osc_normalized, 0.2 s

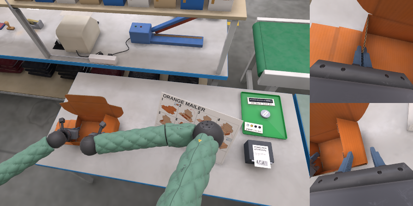R 677 -135 133, 54 -21 -81, -34 -94 1, 50. L 806 75 30, 61 -20 -77, -32 -95 -1, 3. Base. Camera 205 -362 1125, 53 -5 -85, -19 -98 -6

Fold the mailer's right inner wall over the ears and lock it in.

[0.103, -0.007, -0.116, 0.000, 0.000, 0.000, -0.19, 0.001, 0.004, -0.002, -0.010, 0.005, -0.004, 0.99, 0.000, 0.000, 0.000]
